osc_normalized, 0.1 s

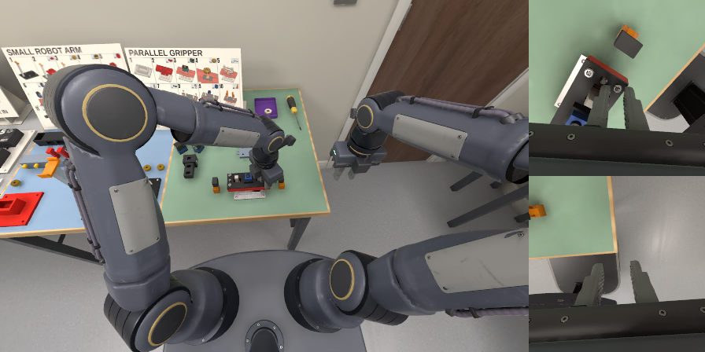R 337 -249 172, 0 0 -100, 0 -100 0, 32. L 384 -34 77, 0 0 -100, -88 -48 0, 16. Base. Head -4 58. Camera 41 -6 670, 53 -4 -85, -7 -100 0

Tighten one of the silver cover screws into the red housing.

[0.000, 0.000, 0.000, 0.000, 0.000, 0.000, 0.42, -0.006, -0.003, 0.002, 0.000, 0.001, 0.309, 0.71, 0.000, 0.000, 0.000, 0.000, 0.000]
